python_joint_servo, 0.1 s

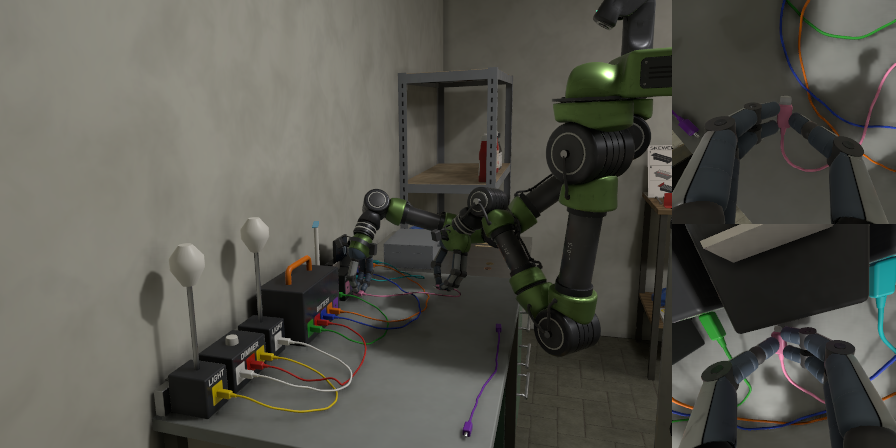R joints -24 46 62 37 -85 116, 675 120 37, 8 4 -100, 2 -100 -4, 2, tips 0 -14 143, 12 5 144, -12 5 144. L joints -30 0 141 -17 -98 165, 427 117 82, 17 31 -94, 88 -47 0, 9, tips 0 14 144, 12 -13 145, -12 -12 145. Torso joints 565. Base. Camera -102 1402 526, 54 -82 -20, -84 -54 -4
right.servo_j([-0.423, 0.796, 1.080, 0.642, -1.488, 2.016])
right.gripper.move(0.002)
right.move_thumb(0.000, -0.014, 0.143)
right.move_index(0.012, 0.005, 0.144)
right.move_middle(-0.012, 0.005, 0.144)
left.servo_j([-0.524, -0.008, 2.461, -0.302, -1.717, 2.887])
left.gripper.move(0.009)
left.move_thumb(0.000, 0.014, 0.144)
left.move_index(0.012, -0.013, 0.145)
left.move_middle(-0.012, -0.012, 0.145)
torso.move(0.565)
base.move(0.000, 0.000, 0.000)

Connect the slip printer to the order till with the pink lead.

right.servo_j([-0.431, 0.741, 1.153, 0.636, -1.499, 2.033])
right.gripper.move(0.000)
right.move_thumb(0.000, 0.017, 0.123)
right.move_index(0.012, -0.020, 0.128)
right.move_middle(-0.012, -0.017, 0.129)
left.servo_j([-0.523, -0.008, 2.460, -0.302, -1.717, 2.887])
left.gripper.move(0.000)
left.move_thumb(0.000, -0.020, 0.125)
left.move_index(0.012, 0.016, 0.129)
left.move_middle(-0.012, 0.018, 0.127)
